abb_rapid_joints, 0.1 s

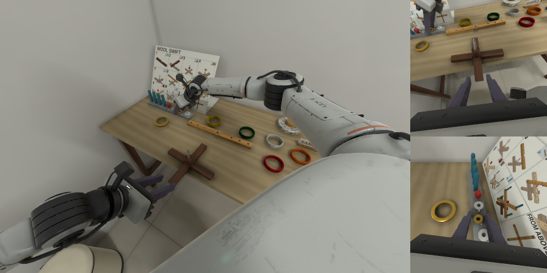R joints 82 33 -97 57 -100 37 16, 752 -249 35, 62 16 -77, 25 -97 0, 40. L joints 59 39 -81 129 -133 58 27, 377 -34 49, 29 -60 -75, -90 -43 0, 46. Torso joints 300. Base. Head -32 47. Camera 138 -42 489, 58 -36 -73, -52 -85 0
T_ROB_R: MoveAbsJ [81.8,32.9,-97.3,57.0,-100.1,37.3,16.3], vmax, fine, tool0;
T_ROB_R: g_MoveTo 39.9;
T_ROB_L: MoveAbsJ [58.9,38.6,-80.8,129.3,-133.4,58.5,27.1], vmax, fine, tool0;
T_ROB_L: g_MoveTo 46.1;
Set_torso [300.2];
Set_base [0.0,0.0,0.0];
Set_head [-31.5,46.9];

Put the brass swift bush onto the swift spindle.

T_ROB_R: MoveAbsJ [81.8,32.7,-97.2,56.6,-99.8,37.3,15.9], vmax, fine, tool0;
T_ROB_R: g_MoveTo 22.9;
Set_base [-0.1,0.0,0.0];
Set_head [-31.4,46.8];
